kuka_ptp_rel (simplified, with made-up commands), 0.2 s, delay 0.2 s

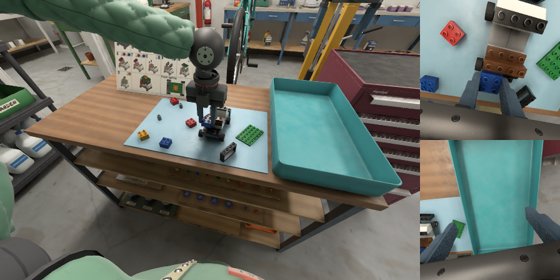R joints 120 52 -96 100 -69 104 -130, 736 -305 296, 0 0 -100, 0 -100 0, 110. L joints 123 37 -113 130 109 -73 75, 544 63 89, -1 0 -100, -17 -98 0, 31. Torso joints 506. Camera 142 7 416, 69 8 -72, 11 -99 0

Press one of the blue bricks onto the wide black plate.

L: PTP_REL {A1 -0.07, A2 0.01, A3 -0.06, A4 -0.02, A5 -0.11, A6 0.04, A7 -0.01}
L: GRIP(0.0)
